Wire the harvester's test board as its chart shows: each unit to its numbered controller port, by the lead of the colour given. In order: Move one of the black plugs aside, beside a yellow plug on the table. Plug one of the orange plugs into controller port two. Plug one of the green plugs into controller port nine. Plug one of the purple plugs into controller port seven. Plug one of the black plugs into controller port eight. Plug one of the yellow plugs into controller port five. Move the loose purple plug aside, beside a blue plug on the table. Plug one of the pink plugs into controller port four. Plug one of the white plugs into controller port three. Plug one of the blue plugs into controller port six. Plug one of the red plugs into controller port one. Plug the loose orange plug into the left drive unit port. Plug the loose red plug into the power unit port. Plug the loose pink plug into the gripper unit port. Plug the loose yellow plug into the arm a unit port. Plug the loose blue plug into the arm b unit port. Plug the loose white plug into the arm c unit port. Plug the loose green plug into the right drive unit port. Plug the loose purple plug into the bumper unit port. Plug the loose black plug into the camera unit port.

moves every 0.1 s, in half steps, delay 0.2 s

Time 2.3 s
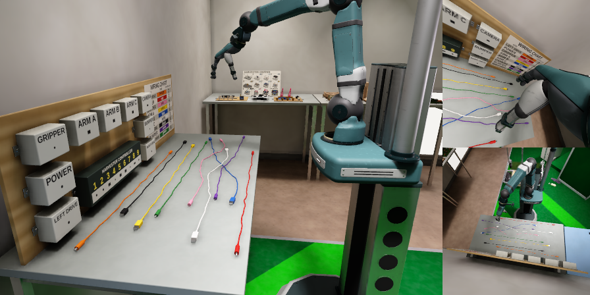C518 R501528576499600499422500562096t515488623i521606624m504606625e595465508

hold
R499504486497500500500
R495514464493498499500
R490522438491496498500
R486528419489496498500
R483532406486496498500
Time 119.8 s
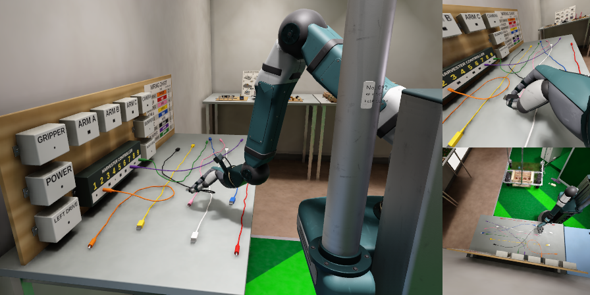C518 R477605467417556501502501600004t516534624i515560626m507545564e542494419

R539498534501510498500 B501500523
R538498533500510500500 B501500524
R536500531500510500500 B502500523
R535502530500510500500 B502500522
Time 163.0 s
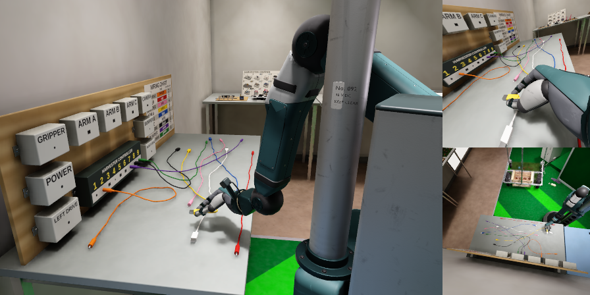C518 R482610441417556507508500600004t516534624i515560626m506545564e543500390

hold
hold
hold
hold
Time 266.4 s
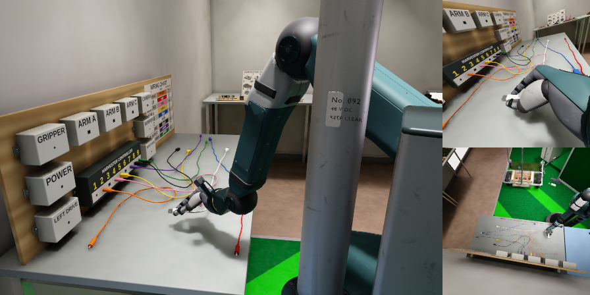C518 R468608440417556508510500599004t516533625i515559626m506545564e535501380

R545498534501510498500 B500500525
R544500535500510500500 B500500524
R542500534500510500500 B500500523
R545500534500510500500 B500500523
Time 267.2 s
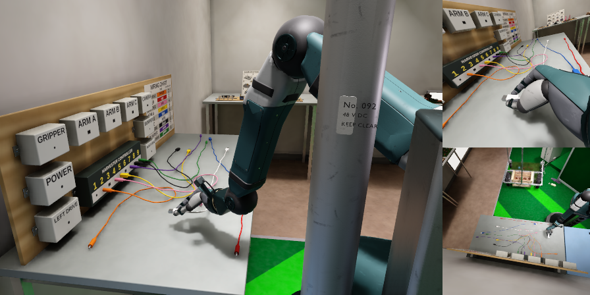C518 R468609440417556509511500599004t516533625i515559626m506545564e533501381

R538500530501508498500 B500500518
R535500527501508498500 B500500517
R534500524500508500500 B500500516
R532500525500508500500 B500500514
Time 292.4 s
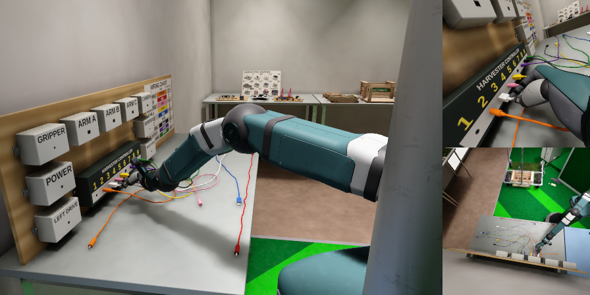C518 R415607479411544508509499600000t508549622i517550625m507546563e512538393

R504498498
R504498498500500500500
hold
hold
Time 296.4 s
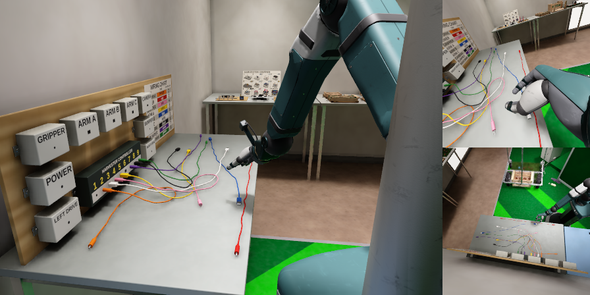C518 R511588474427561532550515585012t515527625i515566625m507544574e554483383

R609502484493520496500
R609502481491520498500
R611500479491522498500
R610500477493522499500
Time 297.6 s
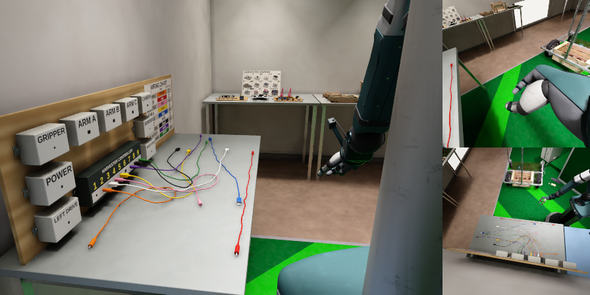C518 R579589459449569551583523550013t515527625i515566625m507544574e577473370

R528502492
hold
hold
hold
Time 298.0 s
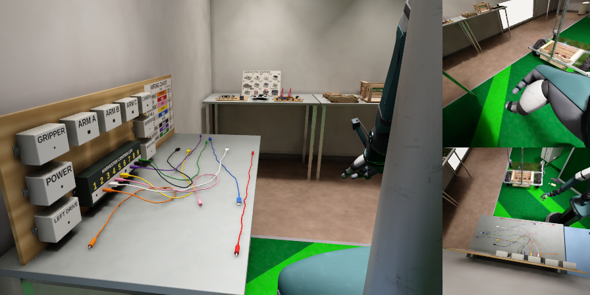C518 R593590454455570555588525540013t515527625i515566625m507544574e580472368

hold
R543500484500510500500
R584500467498520499500
R602500459498524499500
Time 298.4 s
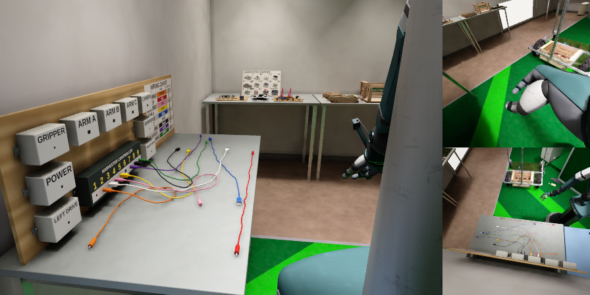C518 R593590454456570555588524540013t515527625i515566625m507544574e581472368

R603500457500526500500
R602502456500526500500
R604502453500526497500
R604502450500526497500
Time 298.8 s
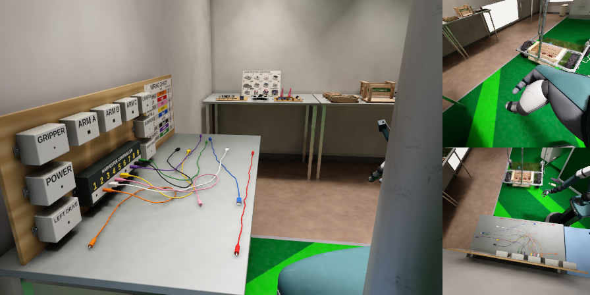C518 R615590446467571562594525522013t515527625i515566625m507544574e587472364

R603500449501526498500
R603500449503526497500
R604502447501526496500
R604502444501524496500
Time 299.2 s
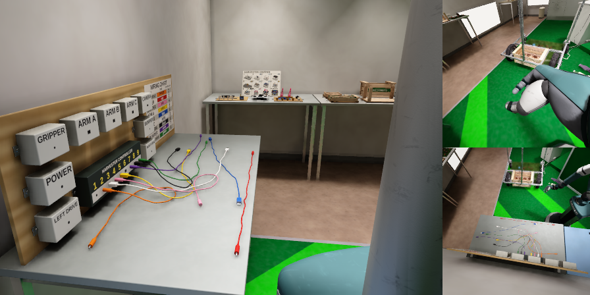C518 R634590437478571567597524507013t515527625i515566625m507544574e592472362

R601502442502524494500
R598502442504524495500
R599500440505524494500
R599502438504524493500
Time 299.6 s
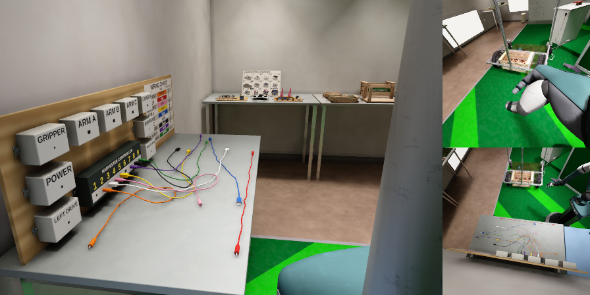C518 R655590427492570571597521490013t515527625i515566625m507544574e599473360

R596502435504522493500
R594502434504522493500
R594500434504522493500
R593502432502522491500
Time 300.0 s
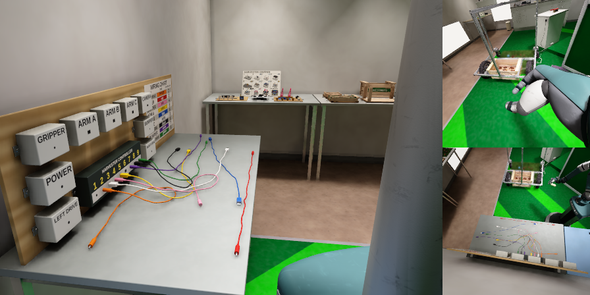C518 R675591415507568573595518474013t515527625i515566625m507544574e607476357

R590502430502520491500
R588502428502520491500
R588502428504520490500
R587502427502518489500
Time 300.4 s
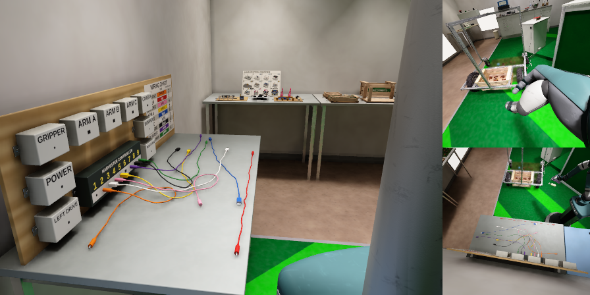C518 R694591402522565572591514460013t515527625i515566625m507544574e615479354

R585502426502518489500
R584502425502518489500
R582502423502518489500
R581502425502516489500
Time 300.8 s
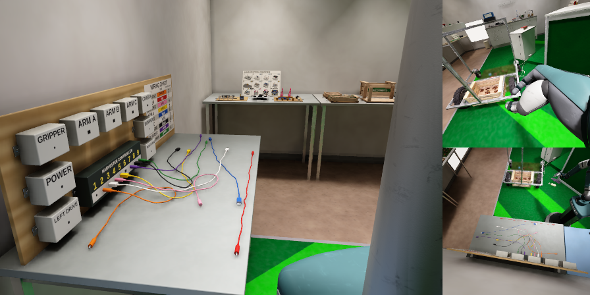C518 R713591387536562570585508449013t515527625i515566625m507544574e624484349

R578502428501516490500
R568502437501512490500
R550500451501510493500
R528500471
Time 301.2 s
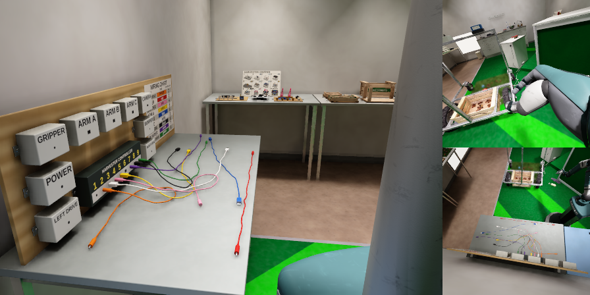C518 R731591372548558566579503439013t515527625i515566625m507544574e632491344

R509500487500502497500
hold
hold
hold
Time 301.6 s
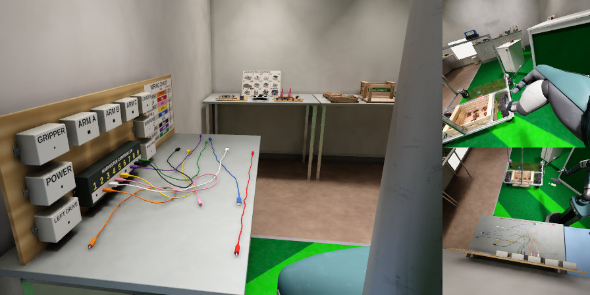C518 R738592365553556564577500436013t515527625i515566625m507544574e635494342

B500500503
B500500508
B500500515
B500500521
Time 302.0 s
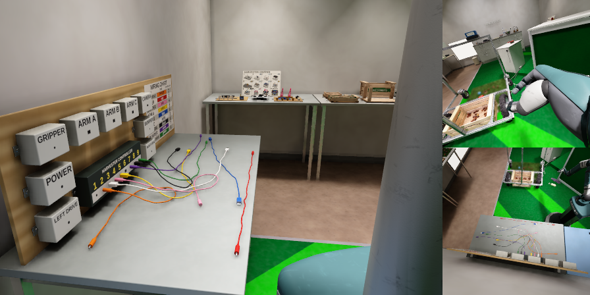C518 R738592366553556564577500436013t515527625i515566625m507544574e635494342

B500500526
B500500531
R499500502 B500500537
B500500543
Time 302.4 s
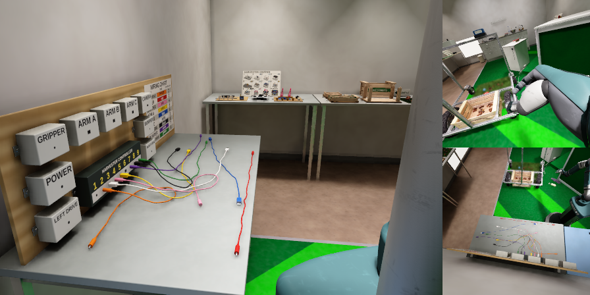C518 R734592377549556567581500441013t515527625i515566625m507544574e634494345

B500500548
B500500553
B500500557
R500500503 B500500561
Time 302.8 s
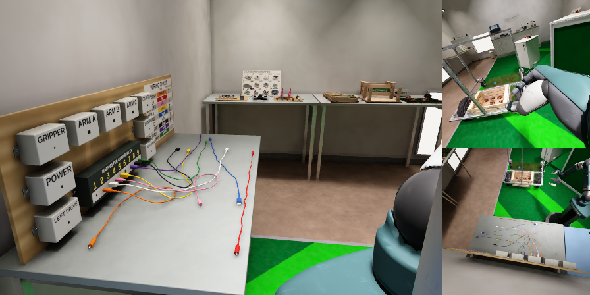C518 R725592398539556573588500453013t515527625i515566625m507544574e630494353

B500500565
B500500569
B500500573
B500500576
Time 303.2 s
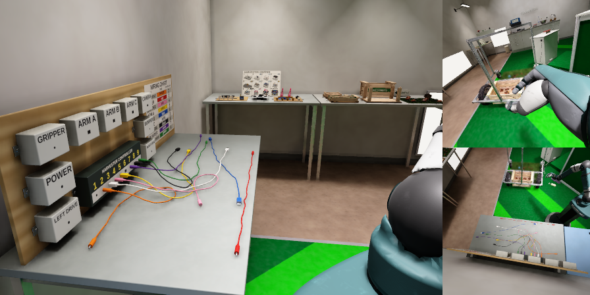C518 R707592425525556579595500470013t515527625i515566625m507544574e623494362

B500500579
B500500581
R497498500 B500500583
B500500584
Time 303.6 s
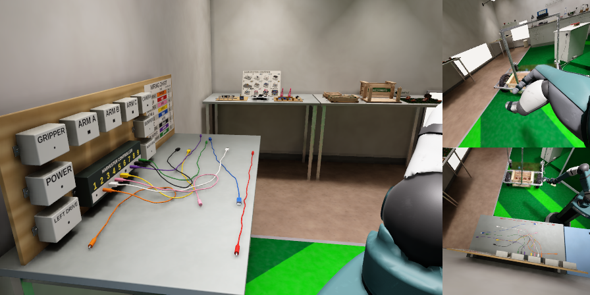C518 R675592456503556583600500496013t515527625i515566625m507544574e608494375

B500500585
B500500587
B500500587
B500500587
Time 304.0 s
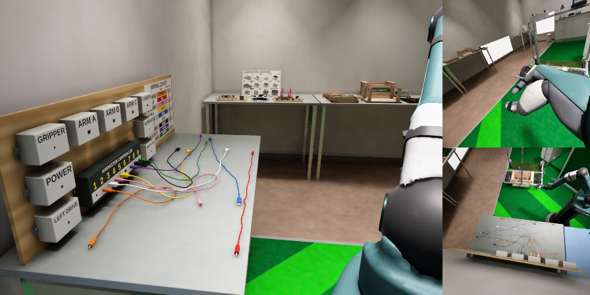C518 R642591475485556582598500518013t515527625i515566625m507544574e597494380

B500500586
B500500586
B500500584
R500500500 B500500582
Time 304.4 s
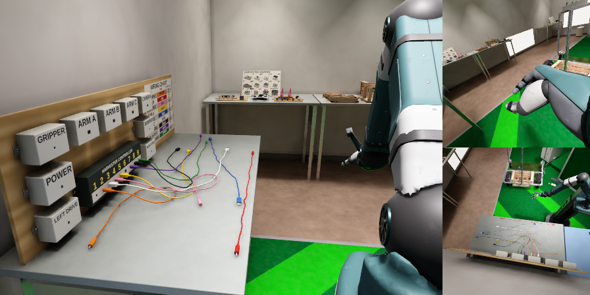C518 R600591487464556575590500543013t515527625i515566625m507544574e580494384

B500500581
B500500578
B500500575
B500500572
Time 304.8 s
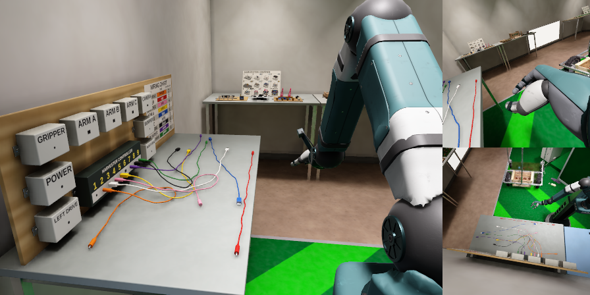C518 R558592488447556564577500564013t515527625i515566625m507544574e564494383

B500500568
R500500500 B500500564
B500500560
B500500556
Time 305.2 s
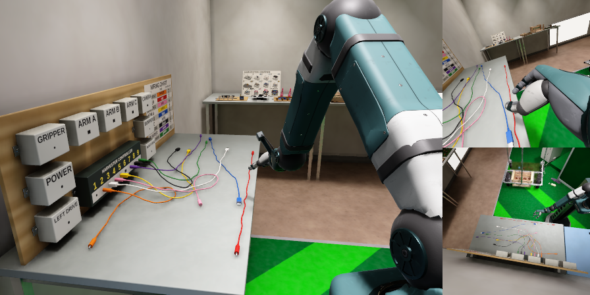C518 R522592481435556551562500578013t515527625i515566625m507544574e550494380

B500500552
R500500500 B500500546
B500500541
B500500535
